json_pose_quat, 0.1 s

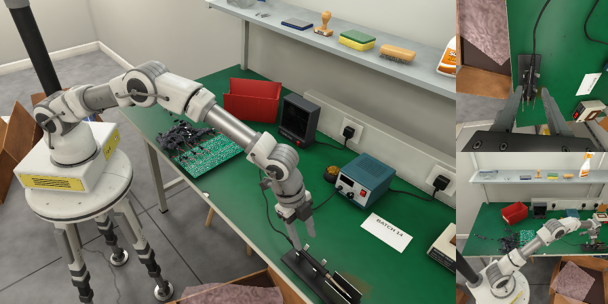R 721 -226 122, 34 -11 -94, 70 69 18, 40. Camera 583 -705 800, -8 76 -65, 99 11 -1
{"arm": {"position": [0.721, -0.226, 0.122], "rotation": [0.178, 0.395, 0.901, 0.020], "gripper": 0.040}}

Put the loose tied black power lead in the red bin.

{"arm": {"position": [0.681, -0.178, 0.142], "rotation": [0.172, 0.399, 0.901, 0.018]}}
